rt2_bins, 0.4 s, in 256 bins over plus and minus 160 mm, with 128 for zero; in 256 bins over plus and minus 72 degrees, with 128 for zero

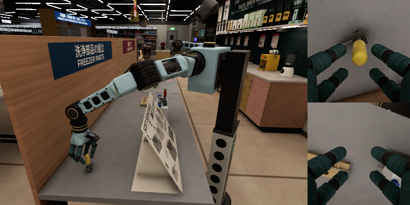R 381 -277 1121, 0 0 -100, -76 65 0, 30, tips 19 -23 131, 19 23 131, -19 23 131, -19 -23 131. L 346 644 887, 0 0 -100, -15 99 0, 30, tips 19 23 131, 19 -23 131, -19 -23 131, -19 23 131. Base. Camera -246 1009 1375, 51 -79 -34, -84 -55 2

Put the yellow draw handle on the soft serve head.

0 128 128 128 128 128 128 187 128 128 128 128 128 128 128 128 128 128 128 128 128 129 127 128 128 128 215 128 123 128 128 134 128 128 134 128 128 122 128 128 128 128
